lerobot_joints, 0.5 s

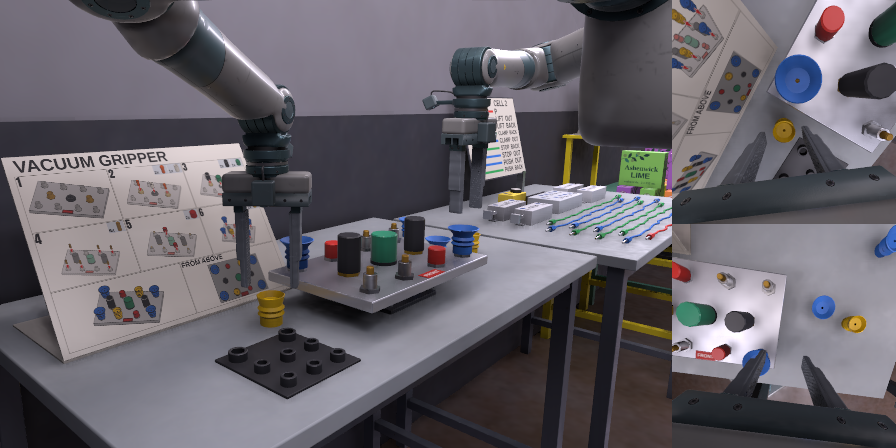R joints 79 41 -94 136 -104 88 -85, 415 -161 150, 0 0 -100, 0 -100 0, 65. L joints 89 47 -116 115 77 -66 20, 516 257 74, 0 0 -100, -78 -63 0, 65. Torso joints 821. Base. Camera -118 797 340, 66 -72 -21, -74 -68 0
{"right_j1.pos": 79.1, "right_j2.pos": 41.4, "right_j3.pos": -93.8, "right_j4.pos": 135.7, "right_j5.pos": -104.0, "right_j6.pos": 88.4, "right_j7.pos": -85.1, "right_grip.pos": 51, "left_j1.pos": 89.1, "left_j2.pos": 47.3, "left_j3.pos": -116.0, "left_j4.pos": 115.2, "left_j5.pos": 77.3, "left_j6.pos": -66.4, "left_j7.pos": 19.5, "left_grip.pos": 51, "t1.pos": 820.6, "forward.pos": 0.0, "left.pos": 0.0, "turn_left.pos": 0.0}

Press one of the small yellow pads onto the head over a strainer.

{"right_j1.pos": 78.4, "right_j2.pos": 56.2, "right_j3.pos": -95.7, "right_j4.pos": 126.9, "right_j5.pos": -104.6, "right_j6.pos": 81.8, "right_j7.pos": -107.9, "right_grip.pos": 51, "left_j1.pos": 89.1, "left_j2.pos": 47.3, "left_j3.pos": -116.0, "left_j4.pos": 115.2, "left_j5.pos": 77.4, "left_j6.pos": -66.4, "left_j7.pos": 19.5, "left_grip.pos": 51, "t1.pos": 820.2, "forward.pos": 0.0, "left.pos": 0.1, "turn_left.pos": 0.0}
